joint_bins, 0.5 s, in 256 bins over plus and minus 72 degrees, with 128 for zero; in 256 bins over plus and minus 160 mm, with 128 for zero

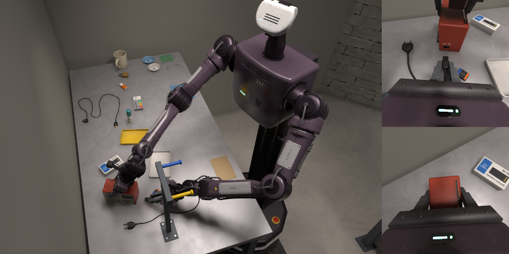R joints 50 8 -50 42 -14 -67 -89, 718 -197 872, 43 -38 -82, -66 -75 0, 70. L joints 45 20 -88 69 1 -15 -119, 595 -72 832, 62 -55 -56, -67 -75 -1, 17. Torso joints 820. Base. Camera 889 621 2103, -40 -55 -74, -81 58 1

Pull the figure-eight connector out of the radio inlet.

128 128 128 128 128 128 128 139 127 127 127 125 129 129 128 0 128 128 128 128
